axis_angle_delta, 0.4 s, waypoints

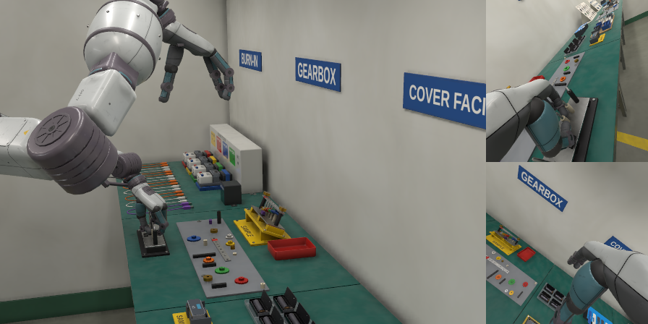R 630 -289 540, 0 0 -100, 100 0 0, 119, tips 21 -14 152, 30 130 154, 6 130 155. L 607 198 38, 4 -7 -100, -59 80 -8, 2, tips 24 -41 133, 27 -72 135, 9 -56 79. Base. Camera 266 -1655 691, 32 92 -22, 94 -34 -2

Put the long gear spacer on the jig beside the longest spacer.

right position: 0.0 0.0 0.0; rotation: -0.98 -0.07 0.16 0.1
left position: 0.0 0.0 4.2; rotation: 0.00 -0.01 -1.00 0.5; gripper: 0.8; thumb: 0.0 0.4 0.0; index: -0.1 -0.4 0.0; middle: 0.0 0.0 0.2
base: 0.0 0.0 0.0
